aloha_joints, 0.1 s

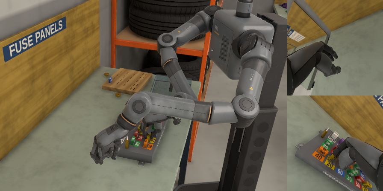R joints 76 -3 -102 80 41 -94 132, 466 172 60, 10 -7 -99, 92 -38 12, 6, tips 16 35 123, 24 58 125, 6 57 125, -14 43 56. L joints 28 56 -22 85 43 -63 29, 668 436 168, -1 1 -100, -98 -17 1, 30, tips 17 -24 124, 26 -70 125, 6 -70 124, -13 -40 67. Torso joints 755. Base. Camera 740 1327 872, -18 -87 -46, -98 18 5
[0.495, 0.973, -0.383, 1.476, 0.755, -1.101, 0.506, 0.32, 0.017, -0.024, 0.124, 0.026, -0.070, 0.125, 0.006, -0.070, 0.124, -0.013, -0.040, 0.067, 1.320, -0.055, -1.785, 1.389, 0.709, -1.638, 2.312, 0.06, 0.016, 0.035, 0.123, 0.024, 0.058, 0.125, 0.006, 0.057, 0.125, -0.014, 0.043, 0.056, 0.755, 0.000, 0.000, 0.000]

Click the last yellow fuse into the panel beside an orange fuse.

[0.495, 0.974, -0.383, 1.476, 0.755, -1.101, 0.506, 0.32, 0.017, -0.023, 0.124, 0.025, -0.071, 0.125, 0.006, -0.070, 0.124, -0.013, -0.040, 0.067, 1.303, -0.051, -1.768, 1.391, 0.689, -1.651, 2.298, 0.08, 0.016, 0.033, 0.123, 0.024, 0.060, 0.125, 0.006, 0.058, 0.125, -0.013, 0.043, 0.056, 0.755, 0.000, 0.000, -0.001]
